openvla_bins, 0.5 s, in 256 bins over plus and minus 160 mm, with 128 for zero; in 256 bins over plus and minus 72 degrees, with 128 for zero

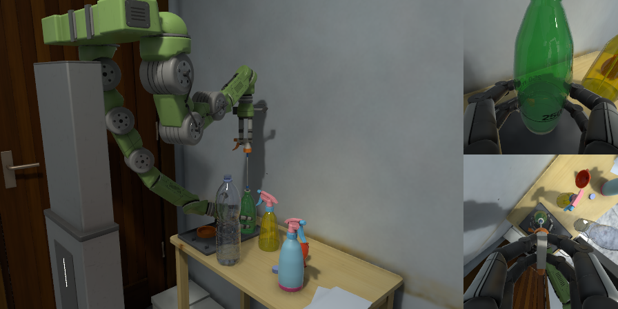R 59 -64 1491, 2 98 22, -6 22 -97, 9, tips 19 -10 146, 18 15 146, -18 13 145, -18 -12 145. L 66 279 1568, 95 26 14, 9 22 -97, 68, tips 18 43 146, 18 -40 146, -18 -41 144, -18 44 146. Base. Camera 681, -1 -98 -22

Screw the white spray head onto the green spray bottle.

129 134 129 128 128 128 0 128 128 128 128 128 128 128 128 128 128 128 128 128 128 128 128 128 128 106 128 128 128 128 128 128 128 128 128 128 128 128 128 128 128
